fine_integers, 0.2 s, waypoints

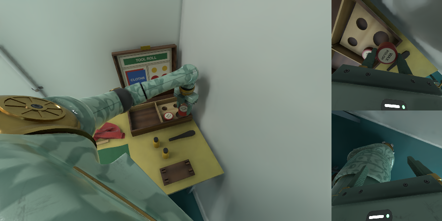R 186 -193 606, 0 0 -100, 0 -100 0, 110. L 525 284 877, -1 -1 -100, -7 -100 1, 54. Base. Head 41 49. Camera 119 52 1388, 50 43 -75, 66 -75 0
18624,-19262,60640,-31415,1,4,11000,52542,28383,87699,31314,-1073,-182,5404,0,0,0,7198,8504

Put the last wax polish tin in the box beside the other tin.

18621,-19275,60634,-31415,1,3,11000,53734,30377,86560,31361,-1063,-91,4821,3,9,-5,7192,8505
